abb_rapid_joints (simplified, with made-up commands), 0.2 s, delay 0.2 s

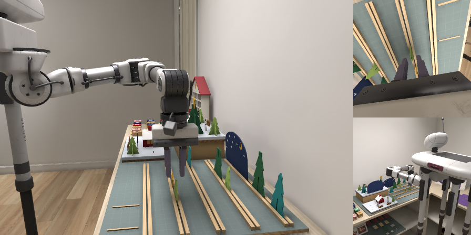R joints -32 98 94 115 84 84 9, 646 -187 89, 0 0 -100, -100 1 0, 24. Torso joints 642. Base. Camera 571 -772 334, 13 98 -17, 99 -14 -1
MoveAbsJ [-32.5,98.0,93.6,114.9,84.2,83.5,8.8], v10, fine, tool0;
g_MoveTo 23.6;
Set_torso [641.6];
Set_base [0.0,0.0,0.0];

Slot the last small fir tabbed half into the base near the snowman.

MoveAbsJ [-32.5,97.8,93.9,115.0,84.7,83.2,8.7], v10, fine, tool0;
Set_base [0.1,0.0,0.0];
